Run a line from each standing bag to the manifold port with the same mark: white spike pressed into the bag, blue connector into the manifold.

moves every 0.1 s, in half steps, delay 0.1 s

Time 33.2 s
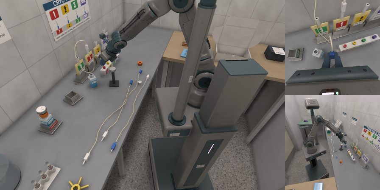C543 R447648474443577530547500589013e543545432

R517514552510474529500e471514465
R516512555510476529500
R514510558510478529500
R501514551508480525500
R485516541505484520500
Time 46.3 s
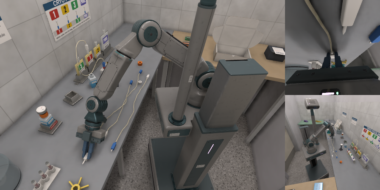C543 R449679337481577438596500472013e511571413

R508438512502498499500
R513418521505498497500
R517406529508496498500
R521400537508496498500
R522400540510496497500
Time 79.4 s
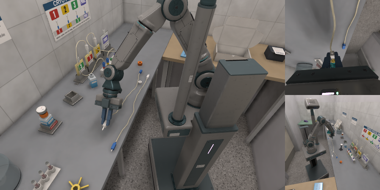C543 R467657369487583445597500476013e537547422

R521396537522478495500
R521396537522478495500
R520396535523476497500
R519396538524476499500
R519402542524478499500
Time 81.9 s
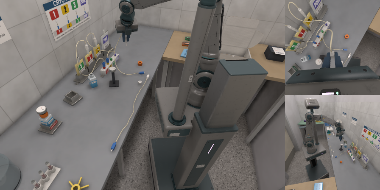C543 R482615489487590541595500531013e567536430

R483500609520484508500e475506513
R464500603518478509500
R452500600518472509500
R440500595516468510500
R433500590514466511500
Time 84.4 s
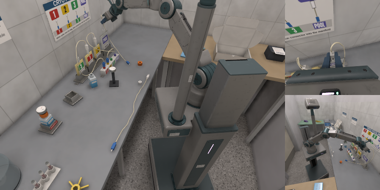C543 R434621562432565535546500589013e541571485

hold
hold
hold
R500500500
R498504501
R497510499
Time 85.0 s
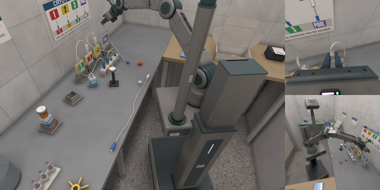C543 R434622562432565535546500589013e541572485

R497512499
R497510499
R496510502
R496510502
R498510501
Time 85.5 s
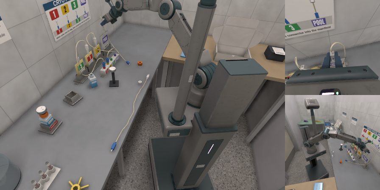C543 R433625562432565535546500589013e540573486

R500510500
R502510499
R501512502
R500512500
R500512500
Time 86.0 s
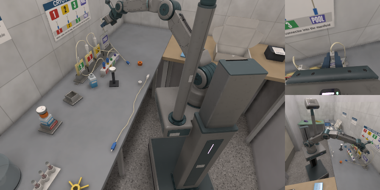C543 R433628563432564535546500589013e540574486

R502514499
R500518500
R500520500
R499518498
R499518498
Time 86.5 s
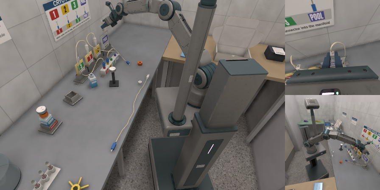C543 R433630563432564536546499589013e541574487

R500522500
R500526500
R500530500
R497536499
R497538499
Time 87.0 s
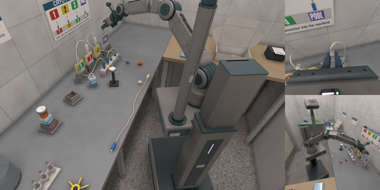C543 R433630562431563536546499589013e541574487

R498534501
R498530501
R497524499
R497520499
hold
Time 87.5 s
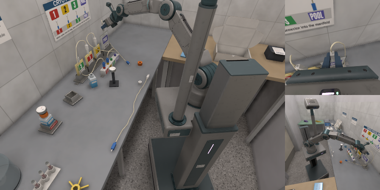C543 R433630562431563536546499589013e541574487

hold
hold
hold
R500524500
R500528500
R500534500
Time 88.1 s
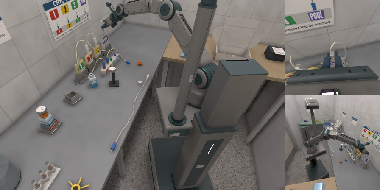C543 R433630562431563536546499589013e541574487

R497538499
R496538500
R497540499
R498544501
R496550502
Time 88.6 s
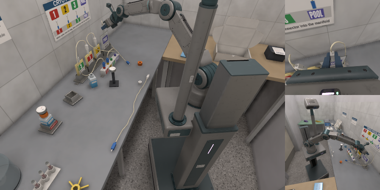C543 R434631562431562537546499589013e541574488

R496554502
R496558502
R496564502
R496568500
R498574501
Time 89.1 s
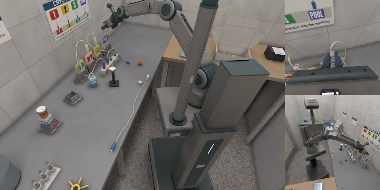C543 R433632562429560538546499589013e542575488

R498578501
R496582502
R496586500
R496588500
R494508505499500498500
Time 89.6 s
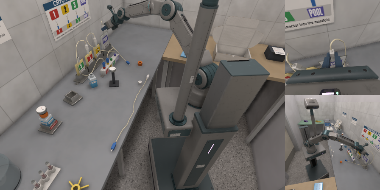C543 R434634562429559538546499589013e542575489

hold
hold
hold
hold
hold
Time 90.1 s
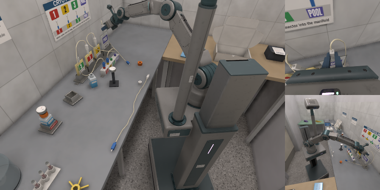C543 R433633563429560538546499589013e542575489

R498502501
hold
hold
hold
R500500500
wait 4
R498500501500500500519
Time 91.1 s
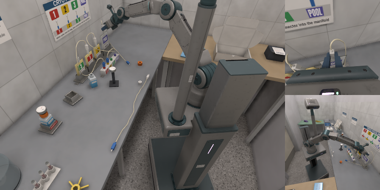C543 R433633563429560537546499589013e542574488

hold
hold
hold
R505500497
R511500495
R521492489
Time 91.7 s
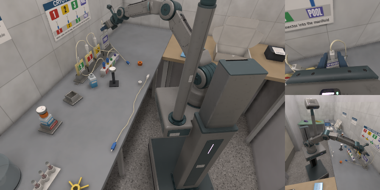C543 R433633563429560537546499589032e543574488

R538482483499500498500
R554472478496504493500
R564470472493506486500
R565472469490508480500
R566480471487510473500
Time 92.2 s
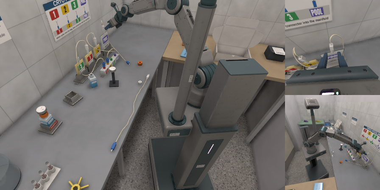C543 R445628557434565537548499587032e550561480

R566488471483512471500
R566500471482514469500
R566512471479514468500
R566524471479514468500
R566532471478514471500
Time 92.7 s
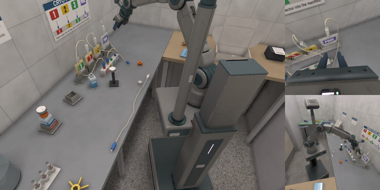C543 R462627549457585531558499582032e549555471

R567534469478514471500
R564536468478514469500
R560538468477512471500
R554542469477512471500
R549546469475514472500
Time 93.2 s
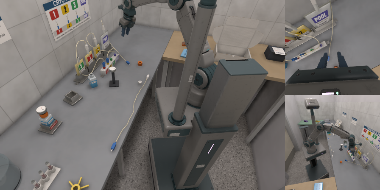C543 R478636541482597516566500575032e548555470

R540552464475514472500
R535556462474514475500
R531558464474514475500
R525556470474514475500
R511554472472512476500
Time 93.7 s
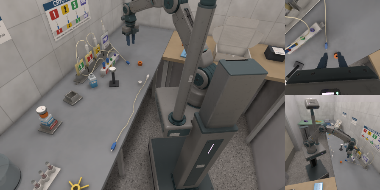C543 R487650531505600494575500566032e542563476

R496552475473512478500
R481550480473514478500
R466548486472514480500
R464550491476510483500
R470554493480508488500
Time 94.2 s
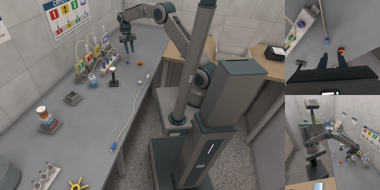C543 R483663526521592469583500556032e530584486

R479552495487506491500
R489548496
R496536500497502499500
R500520500
R500510500
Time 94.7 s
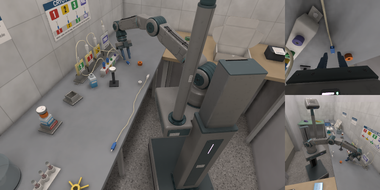C543 R480675525525588460585500553032e525597490

hold
R500500500
hold
hold
R502502499500500500492
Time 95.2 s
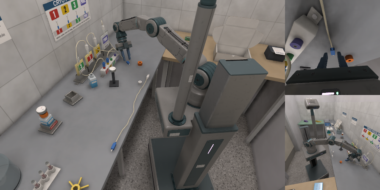C543 R480676526525588460585500553032e525597490

R504504496
R505506493500498500500
R507506492
R505508493
R503510496
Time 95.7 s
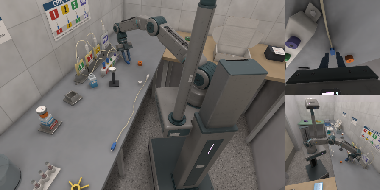C543 R481677524525588460584500554024e526595489

R502512499
R502512499
R500512500
R500512500
R500512500
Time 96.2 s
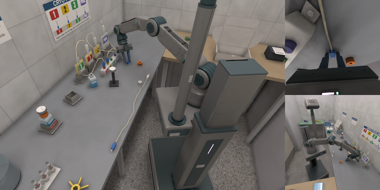C543 R481680524525588460584500554024e525596490

R500510500
R500500500
hold
hold
hold
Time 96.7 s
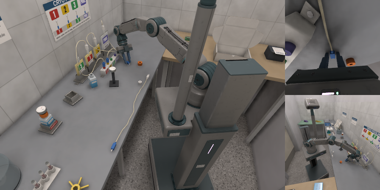C543 R481681524525588460584500554024e525597490

hold
hold
R500500500500500500476
hold
hold
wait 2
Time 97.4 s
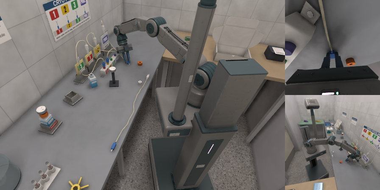C543 R481680524526588460584500554015e525597490

hold
R502490499
R502480499503500501500
R500468500505498502500
R500466500507494505500
R499470503514490511500
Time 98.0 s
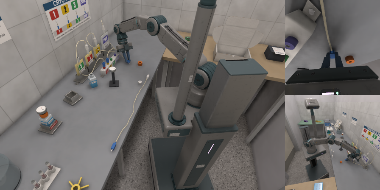C543 R481676524525589463584500555015e526591488

R500478504519488515500
R500486504522484518500
R498496505526482521500
R499500507527482522500
R497500508526482525500
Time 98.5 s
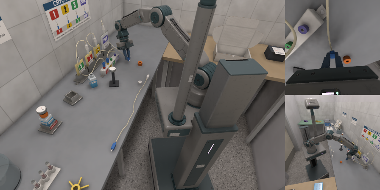C543 R480672525515597483576500565015e532575480

R496496511524484526500
R496492513524486526500
R496486520524486526500
R495482525525488528500
R495478530524490530500
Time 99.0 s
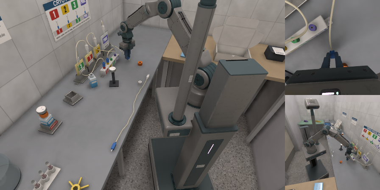C543 R479670529494600506566500575015e540563475

R495476530524492530500
R496474531522492531500
R493472530522492531500
R496472531522490531500
R495472530522490531500
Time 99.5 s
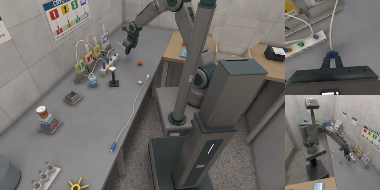C543 R478664537467591525560500580015e551556474

R493474530521490532500
R489474528521490532500
R482478522518488531500
R471482517518486531500
R458490514516484532500
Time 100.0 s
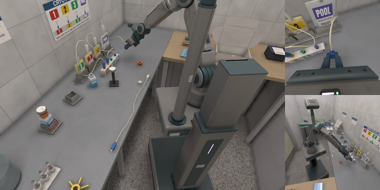C543 R475658544441572536552500585015e566558485

R450494507515482530500
R446498500514482529500
R446500491511484526500
R450504480507488519500
R458506470504492513500
